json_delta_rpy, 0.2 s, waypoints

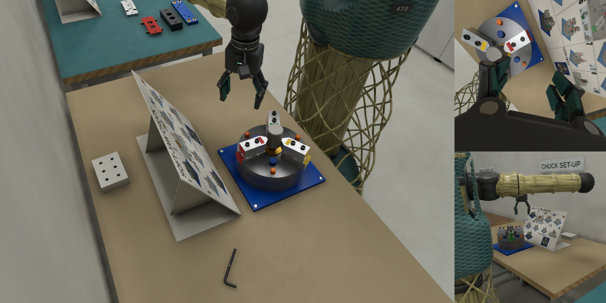R 448 -456 269, 0 0 -100, -33 -94 0, 80. Base. Camera 1119 -499 832, -65 1 -76, 0 100 1

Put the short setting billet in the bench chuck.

{"done": true}
